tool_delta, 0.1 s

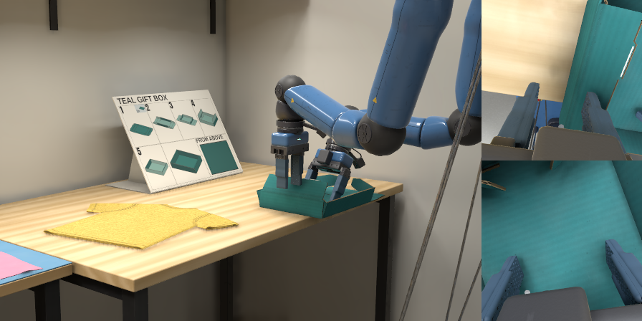R 212 394 1783, -36 88 -32, -66 0 75, 93. L 121 331 1656, 0 100 0, 63 0 78, 49. Base. Camera 414, 0 17 99, 100 0 0

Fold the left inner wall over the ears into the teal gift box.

R495498509501499499501 L502500506500500502501 B500500500
